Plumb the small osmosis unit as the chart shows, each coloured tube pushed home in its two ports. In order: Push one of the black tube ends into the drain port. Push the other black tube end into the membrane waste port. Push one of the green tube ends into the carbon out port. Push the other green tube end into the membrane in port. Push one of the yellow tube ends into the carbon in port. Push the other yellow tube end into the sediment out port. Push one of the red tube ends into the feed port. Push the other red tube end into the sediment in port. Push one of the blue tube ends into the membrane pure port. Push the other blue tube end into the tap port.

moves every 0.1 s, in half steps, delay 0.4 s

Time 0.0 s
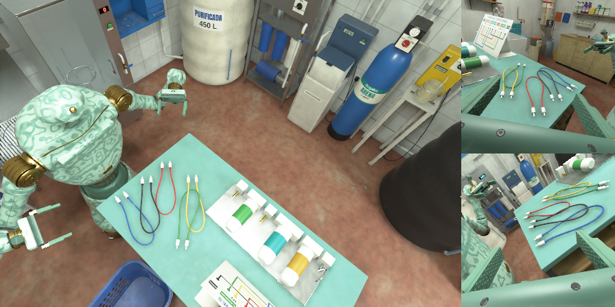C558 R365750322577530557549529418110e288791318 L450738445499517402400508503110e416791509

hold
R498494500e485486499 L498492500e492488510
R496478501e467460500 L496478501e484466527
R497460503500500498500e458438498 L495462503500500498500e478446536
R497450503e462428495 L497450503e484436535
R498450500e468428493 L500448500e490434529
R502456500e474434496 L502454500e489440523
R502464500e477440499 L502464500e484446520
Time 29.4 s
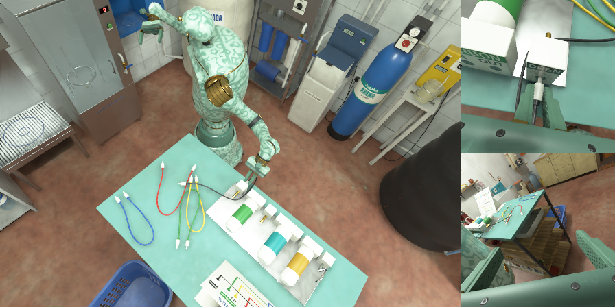C558 R405734571496530405405529513110e458765645 L545787384460578452425503566014e558777474

L494500493500500500500
L494500491
L494500493502500500500
L494500493
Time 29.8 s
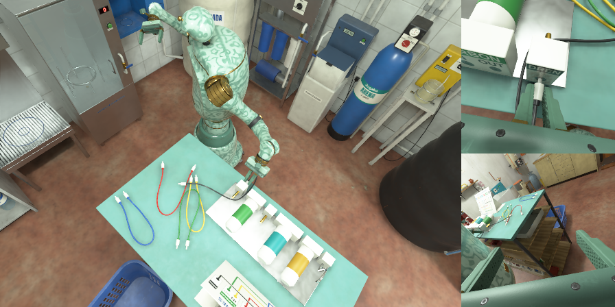C558 R405734571496530405405529513110e458765645 L545787384461578452425503566014e558777474

L492502492500500498500
L492502492500500498500
L491502490
L491502490502502500500
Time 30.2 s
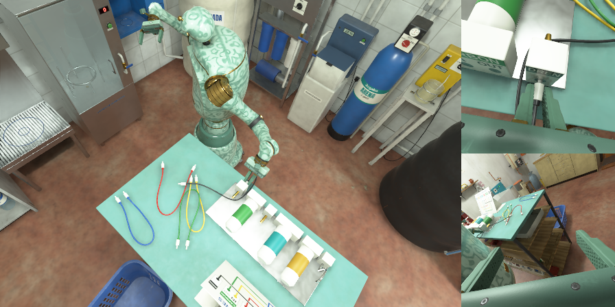C558 R405734571496530405405529513110e458765645 L545787383461579453425502566014e559776473

L489502488
hold
L489504488500500500500
L497502497
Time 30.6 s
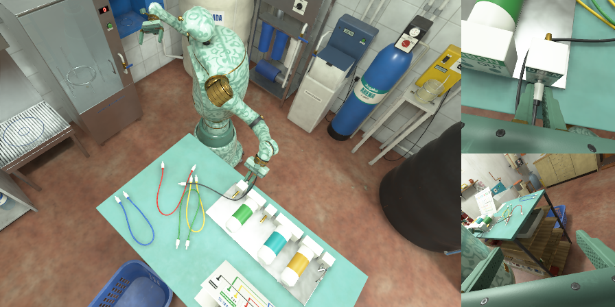C558 R405734571496530405405529513110e458765645 L545787383463580454424503565014e560776473

hold
hold
hold
hold
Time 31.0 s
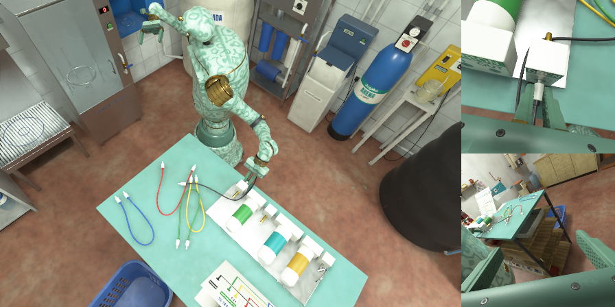C558 R405734572496530405405529513110e458765645 L545787383464582455425502566014e561775472

L497502495
L501502494
hold
hold
L497500495
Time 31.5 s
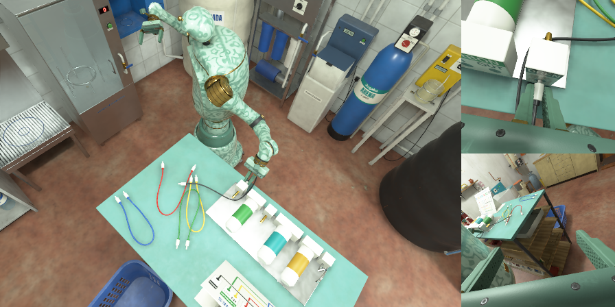C558 R405734571496530405405529513110e458765645 L545787383463581455425503566014e561775472

L497500497
hold
L497502497
hold
hold
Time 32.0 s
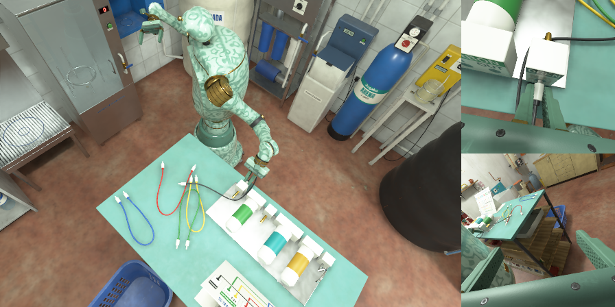C558 R405734571496530405405529513110e458765645 L545787383463581455425502566014e561774472

L495500495
L494502493497500503500
L492502492493500506500
L491504490492500508500
L491502488493500506500
L491502488
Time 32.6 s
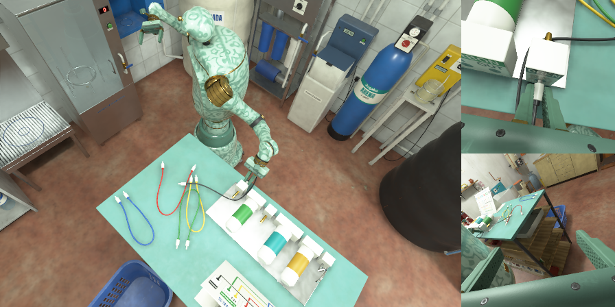C558 R405734571496530405405529513110e458765645 L545787383463581455425502566014e561775472

L491502488
hold
L489502488
hold
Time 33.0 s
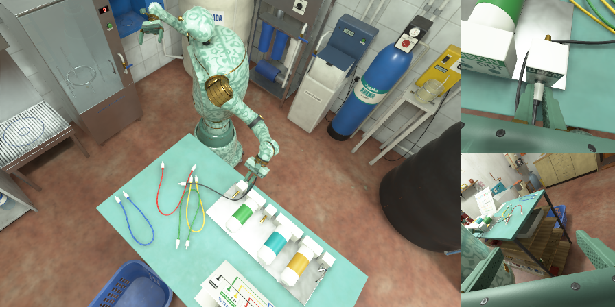C558 R405734571496530405405529513110e458765645 L545787383460578452425502566014e559777473

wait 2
L489502488495500503500
L489502488491500506500
L488502486492502508500
L491502488492502508500
L492502492493500506500
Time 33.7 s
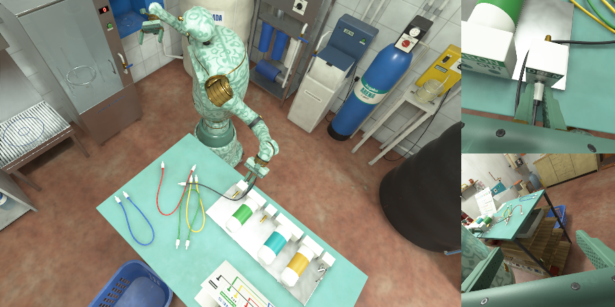C558 R405734571496530405405529513110e458765645 L544787383460578452424502565014e559776473

L491502490
L489502488497500503500
hold
hold
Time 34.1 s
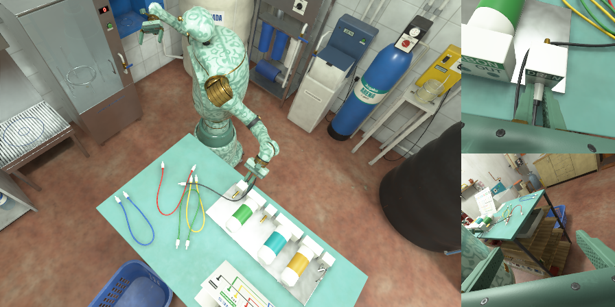C558 R405734571496530405405529513110e458765645 L544788382457574449425502566014e556778474

L488502486
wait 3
L491502490
L494502493
L498502499
L500502502
L503502503
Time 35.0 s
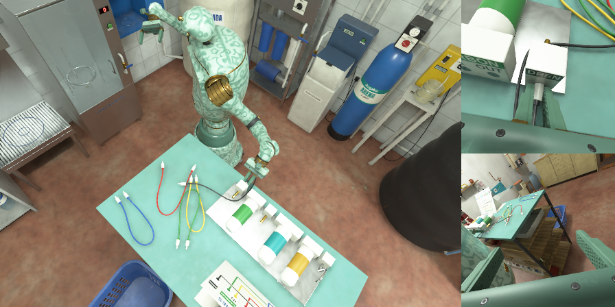C558 R405734572496530405405529513110e458765645 L544788382457574448424502565014e556779474

hold
hold
L500500500500500500500 B500500500
hold
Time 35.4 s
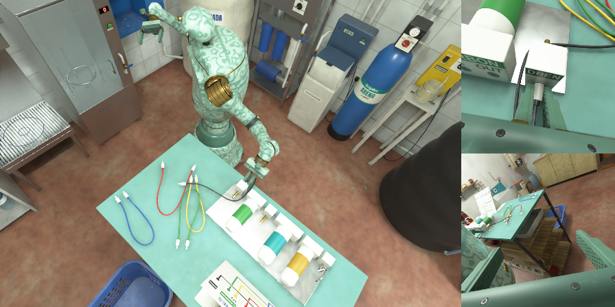C558 R405734571496530405405529513110e458765645 L544788382456573447424502565014e555779475

hold
hold
L500500500500500500519
hold
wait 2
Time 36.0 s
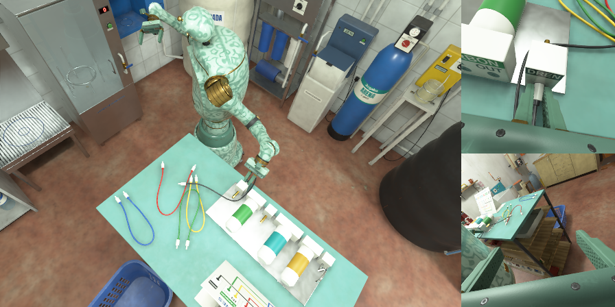C558 R405734571496530405405529513110e458765645 L544788382456572447424503566014e555779475

L502496501
L506490507
L509482510
L507466511500502502500
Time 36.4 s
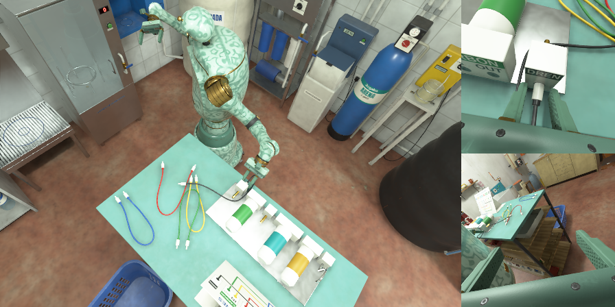C558 R405734571496530405405529513110e458765645 L544788382456572447425503566033e555779475

L498452511499506502500
L482440512497512503500
L462438511497518505500e520484479
L436448507498526507500e512492466
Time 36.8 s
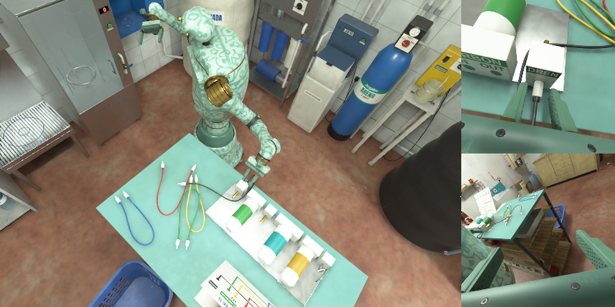C558 R405734571496530405405529513110e458765645 L545785383456572447425502566033e556778476

L418464501498530507500e504498458
L406482496500534508500e495506454
L400498493500534508500e488510449
L397508492499534506500e484514450
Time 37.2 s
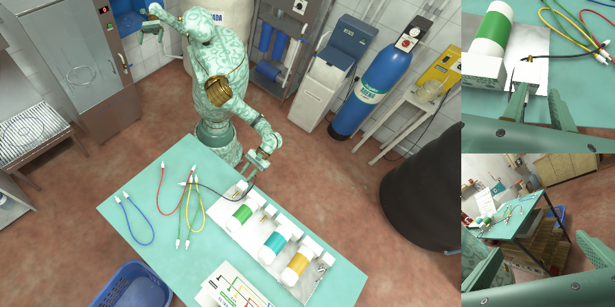C558 R405734571496530405405529513110e458765645 L539772386449570450432502573033e561774473

L396512494499534506500e478516450
L396514494499532506500e473516449
L398514496499530504500e471514449
L399516498497528503500e469512448
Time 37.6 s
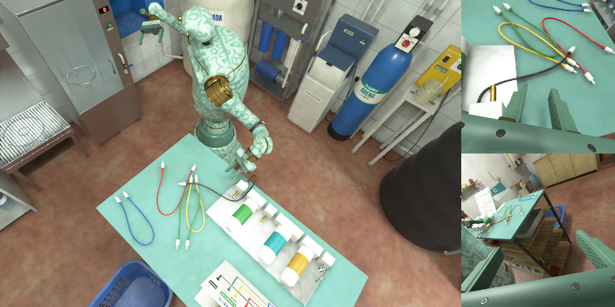C558 R405734571496530405405529513110e458764645 L518769385434567465452499588033e560775463

L403518497497526503500e468512450
L411522499498522500500e467510456
L424526500498518500500e470510468
L442528499498512500500e473510482
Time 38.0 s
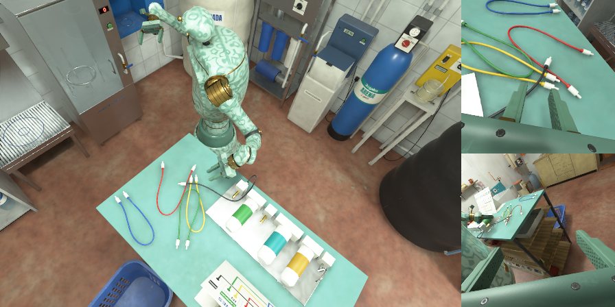C558 R405734571496530405405529513110e458764645 L495772384425564482475498597033e555778452

L461526499498508500500
L479520499
L492514500
L498506500
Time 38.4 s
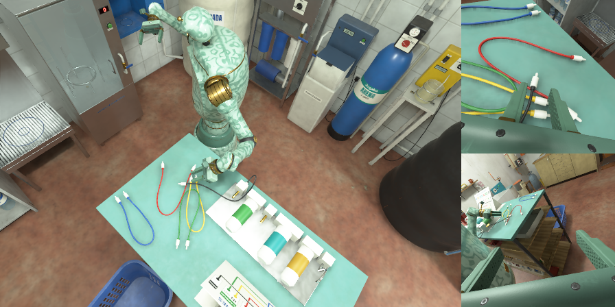C558 R405734571496530405405529513110e458765645 L477778384423563493491499600033e548780443

hold
L500500500
hold
L495506497500502500500
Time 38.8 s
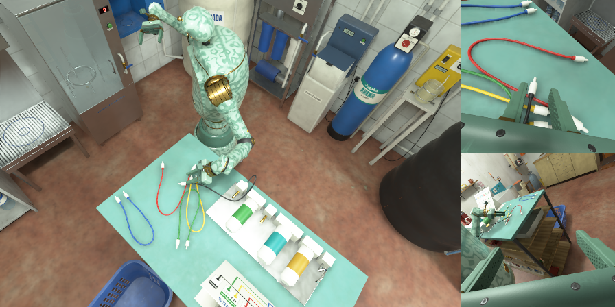C558 R405734571496530405405529513110e458765645 L472782384423563495493500600033e545782442

L484522492500506500500
L475534490500508500500
L477536491
L483530496
L490524500500500500500
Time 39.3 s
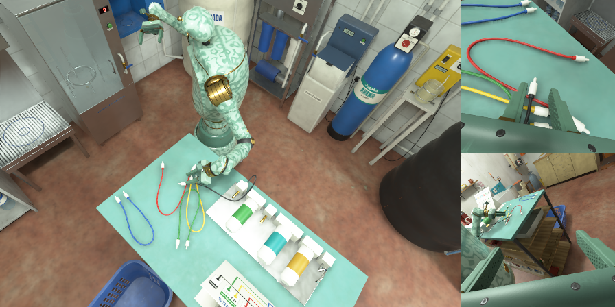C558 R405734571496530405405529513110e458765645 L471783383423563496494500600033e545782442

L496518501
L500512500
L500510500e493506504
L500508500e493506504
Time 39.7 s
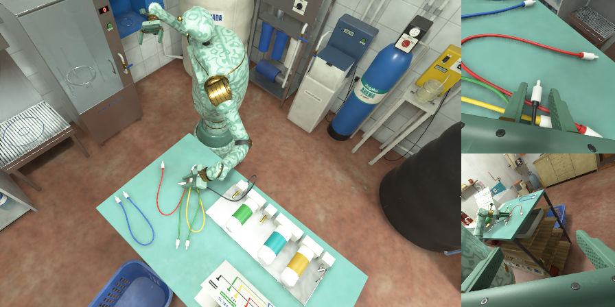C558 R405734571496530405405529513110e458765645 L467790382423563498498500600033e542783441

L500506500
hold
hold
L500504500502500500467
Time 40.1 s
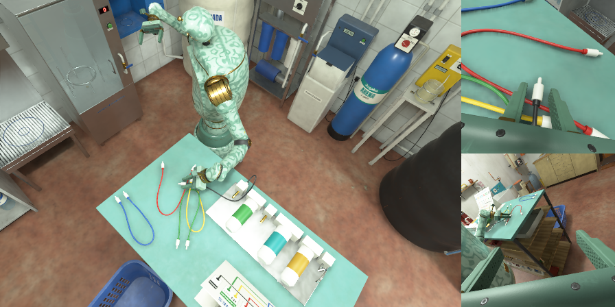C558 R405734571496530405405529513110e458765645 L466793382423563498498500600033e541784442

hold
hold
hold
hold
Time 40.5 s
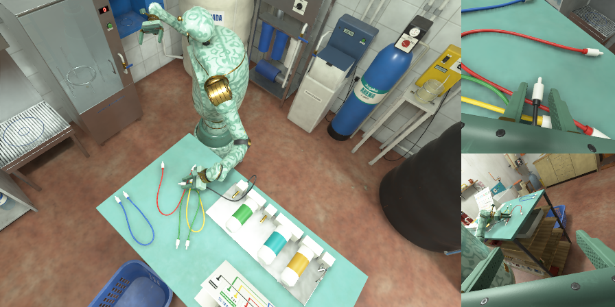C558 R405734571496530405405529513110e458765645 L466793382422563498498501600033e541785442

hold
L500496502
L500486502
L508466498502498500500
L519450493500496502500
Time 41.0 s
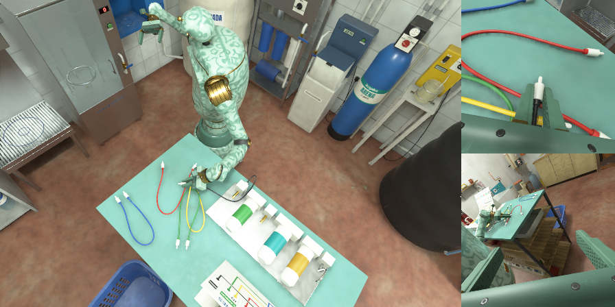C558 R405734571496530405405529513110e458765645 L466793382422563497497501600014e541785442

L538438485499492502500
L553430479499488502500e520482487
L564428474501486504500e520480487
L573430470501484504500e526476488
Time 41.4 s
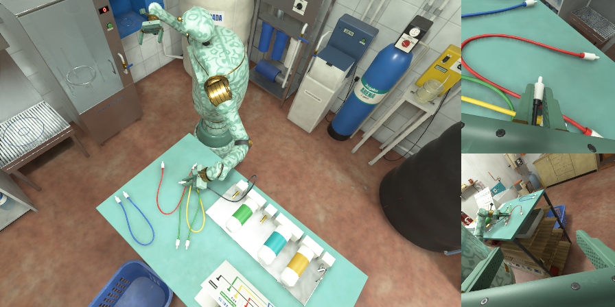C558 R405734571496530405405529513110e458765645 L468788381423563497496499600014e542783441

L579432469501484504500
L582436472499482504500
L585446478499482504500
L592454482499484504500
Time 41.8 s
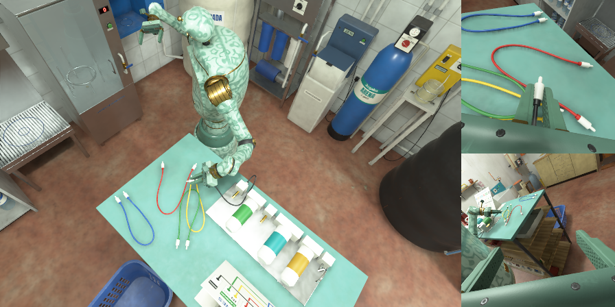C558 R405734571496530405405529513110e458765645 L480773376422561490487499599014e546779438

L600464486499484502500e532478515
L603470492500484502500e532480521
L604474496500484502500e535476525
L606476497499484502500e535474527
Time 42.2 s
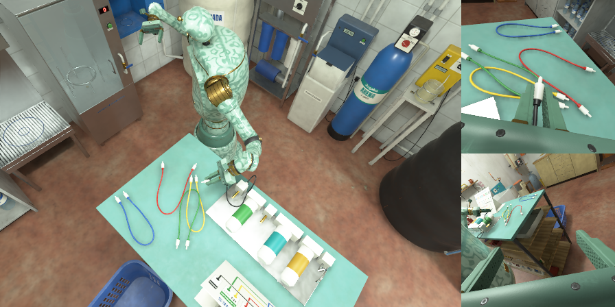C558 R405734571496530405405530513110e458765645 L498760371422559479474499597014e553773437

L605484502498484500500e532476531
L605492508496486499500e530480540
L605504518495486497500e528484547
L603512527495486497500e523488554
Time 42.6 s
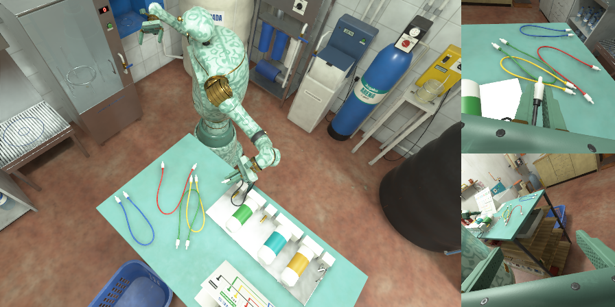C558 R405734571496530405405529513110e458765645 L521753369424557470463499593014e561768441

L602518531495486495500e520488557
L604520531493486496500e517488554
L604520533493486496500e516486550
L603520533495486495500e515482544
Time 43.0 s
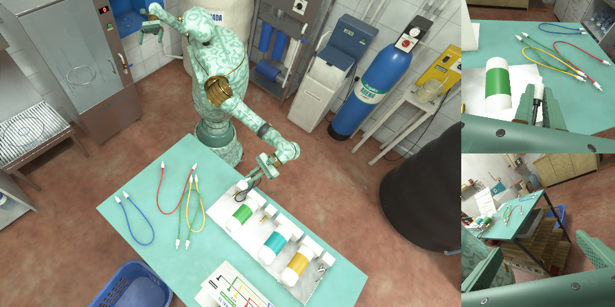C558 R405734571496530405405530513110e458765645 L544752372428556460453502588014e568764449

L602524529494486493500e514480534
L600530523494488493500e512480526
L593540509494488491500e509484512
L589550493493486489500e504492493
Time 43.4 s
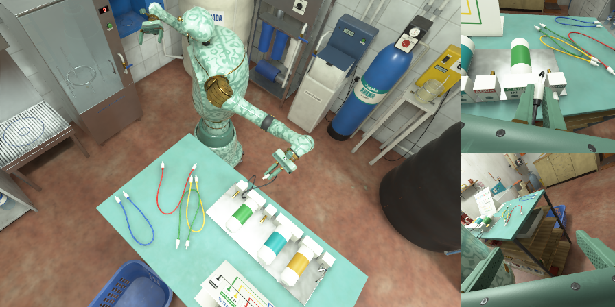C558 R405734571496530405405529513110e458765645 L564756378433556451445507583014e572761461

L585560478495486489500e502494475
L578568465495486487500e502494465
L566566457495486487500
L552558452495488487500
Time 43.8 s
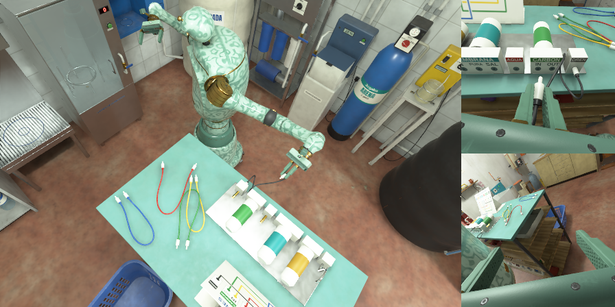C558 R405734571496530405405529513110e458765645 L585762383440556442438514577014e574757466

L526540444495490489500
L499522436497490488500
L475506430500490490500
L460496427498492492500e476528467
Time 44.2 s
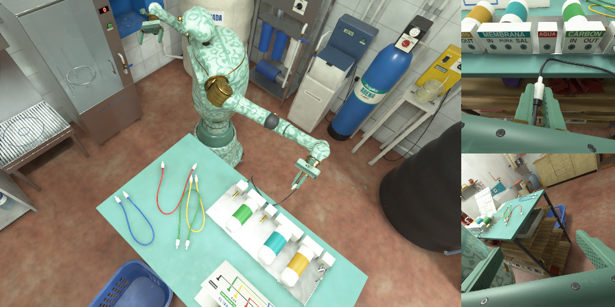C558 R405734571496530405405529513110e458765645 L604778376452558434432523570014e575755459

L457500430498494492500e475528465
L460508438499496494500e476522467
L468516452
L476522467500498498500
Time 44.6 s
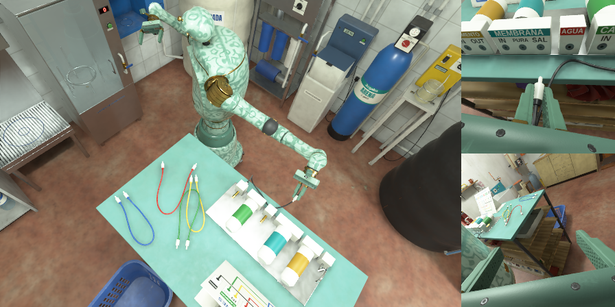C558 R405734571496530405405529513110e458765645 L603782362461560430430530565014e573756451

L485522481
L491516490
L497508497
hold
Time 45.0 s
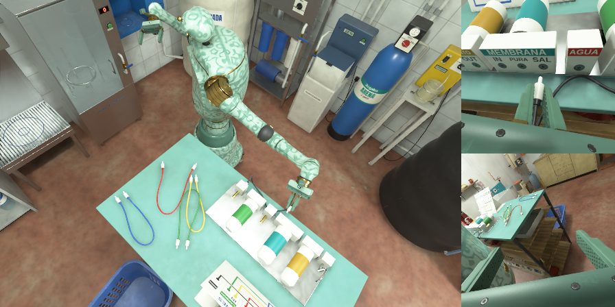C558 R405734571496530405405529513110e458765645 L595785350465561429429532563014e568761444

L500500500
hold
hold
L500500500498500500500
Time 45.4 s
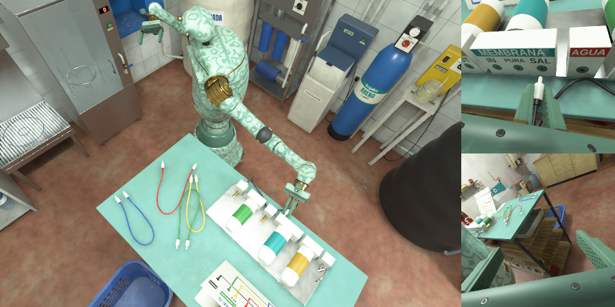C558 R405734571496530405405529513110e458765645 L593788348465561429429533562014e566762442

L497502497
L494502493496500501500
L494502491496500501500
L494504491496500501500
L494502493
L492500494
L492500492
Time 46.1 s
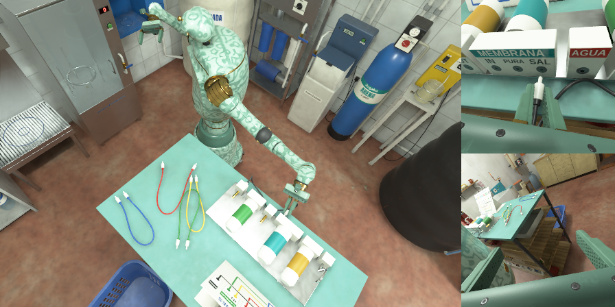C558 R405734571496530405405529513110e458765645 L593788348465560428429533562014e565763442

L492500492
L494500491
L494498491
L491500490
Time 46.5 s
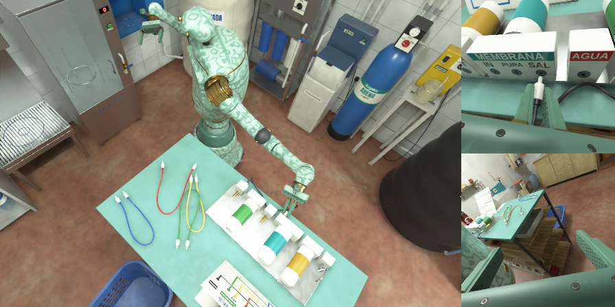C558 R405734571496530405405529513110e458765645 L591788346465558427429534561014e564764441

L489502488
L489502488
L489500488
L488502486
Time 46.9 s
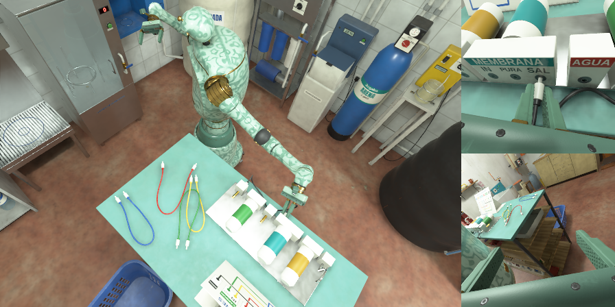C558 R405734571496530405405529513110e458765645 L590788344465558427429534561014e564764440

L486502485
L486502483
L483502481
L486500485
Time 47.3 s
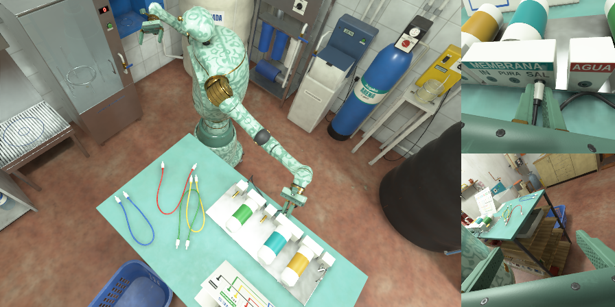C558 R405734571496530405405529513110e458765645 L589788343465558427429534561014e563764440

L500500498
hold
hold
hold
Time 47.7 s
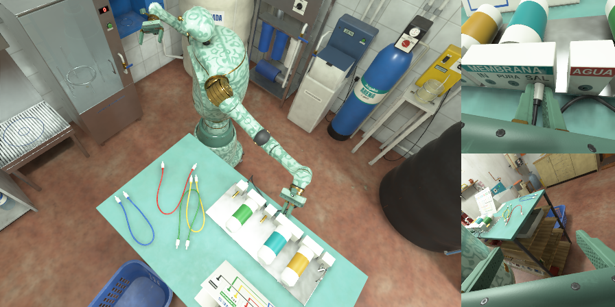C558 R405734571496530405405529513110e458765645 L588788342465559427429534561014e563764439

hold
hold
L498500499
L499500502498502500500
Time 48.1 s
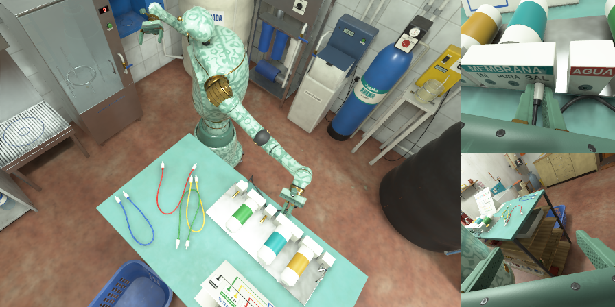C558 R405734571496530405405529514110e458765645 L588788342465558427429534561014e563764439

hold
hold
hold
L500500502
L501500504
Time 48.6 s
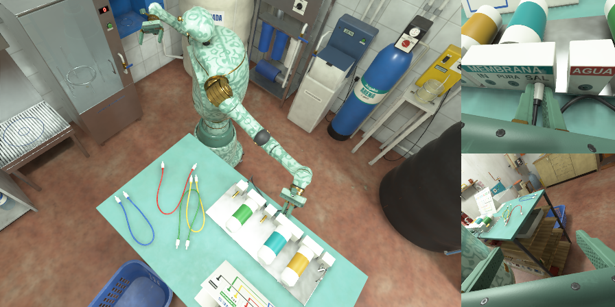C558 R405734571496530405405529514110e458765645 L588788342465558426429535562014e563764439

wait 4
L500498500
hold
hold
hold
L500498502498500500510
hold
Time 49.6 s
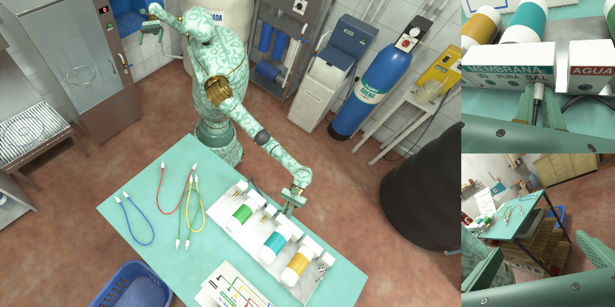C558 R405734571496530405405529513110e458765645 L588788342464558427429535562013e563764439

hold
hold
L502498501
L504490507
L505476513502498501503
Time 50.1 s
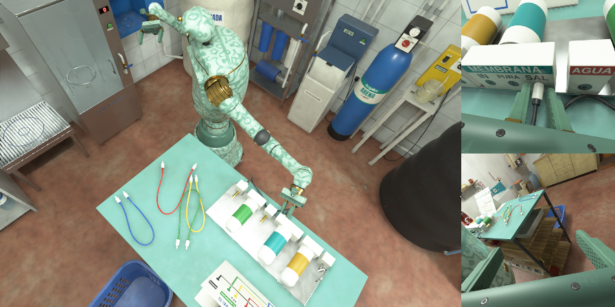C558 R405734571496530405405529513110e458765645 L588788342464557426429535562023e564764439

L504458518
L496444517500502502500
L487436513503502503500
L472434505508504506500e512480499
L454438488511506510500e507476480
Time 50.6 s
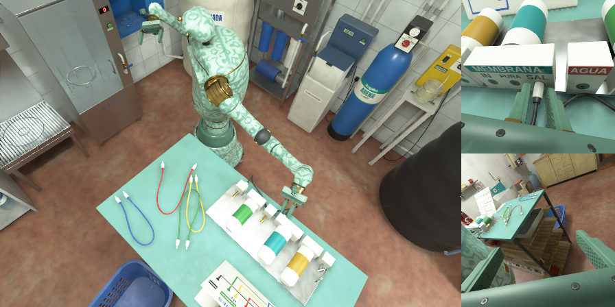C558 R405734571496530405405529513110e458765645 L589787343464557426429535561023e565763441

L438446472516506515503e506468464
L424454458522506515500e500460449
L417460454524506513503e496456441
L415462453523504511500e488460439
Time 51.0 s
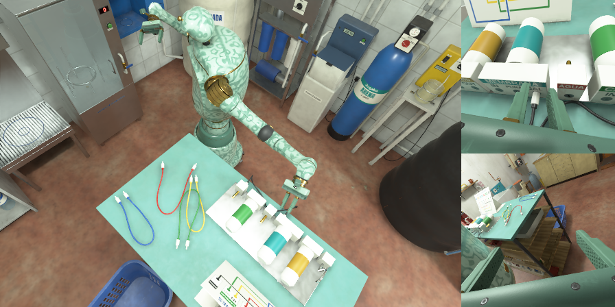C558 R405734571496530405405529513110e458765645 L586772346462559429429531563026e568760443

L415464453522502507500e481462437
L413466453522500505500
L411470455523498501500
L410474458522496497500
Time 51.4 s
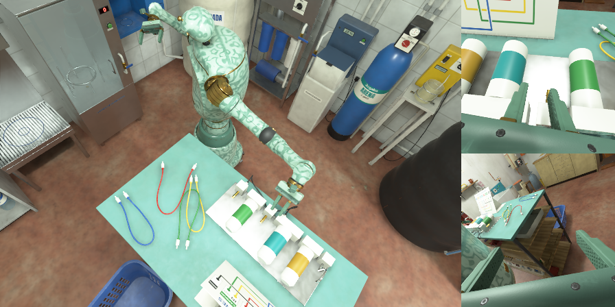C558 R405734571496530405405529513110e458764645 L570762338453564440429513569031e568752433

L408480460519494493503
L407484463517492492500e457474449
L405488465514488490500
L406492467513486487500
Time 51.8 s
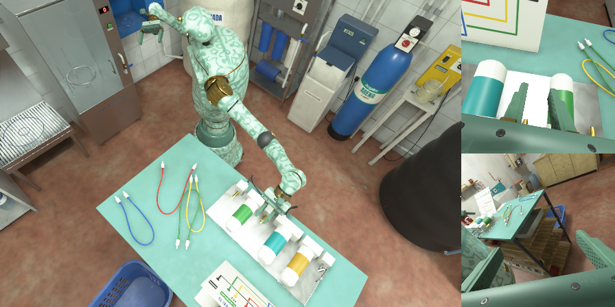C558 R405734571496530405405529513110e458765645 L551755328451572452429498570031e563743419

L405498471510486483500
L404506476504484483500
L405512480501482485500
L408520485497482488500
